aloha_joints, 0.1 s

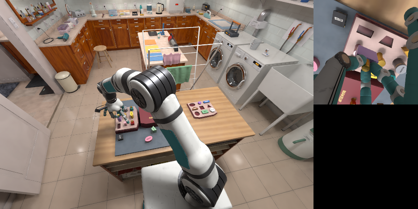R joints -35 35 90 -1 55 67, 541 340 175, 0 -2 -100, 86 -51 0, 9, tips 0 -12 146, 90 -29 145, 8 10 146, -7 10 146, -89 -29 145. Torso joints 756. Base. Camera 18 174 839, 64 -13 -75, -19 -98 0
[-0.617, 0.618, 1.567, -0.011, 0.968, 1.161, 0.06, 0.000, -0.012, 0.146, 0.090, -0.029, 0.145, 0.008, 0.010, 0.146, -0.007, 0.010, 0.146, -0.089, -0.029, 0.145, 0.756, 0.000, 0.000, 0.000]

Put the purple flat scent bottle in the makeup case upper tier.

[-0.652, 0.685, 1.563, 0.001, 0.903, 1.158, 0.00, 0.000, 0.004, 0.136, 0.090, -0.029, 0.145, -0.001, -0.001, 0.138, 0.001, -0.001, 0.138, -0.089, -0.029, 0.145, 0.756, 0.000, 0.000, 0.000]
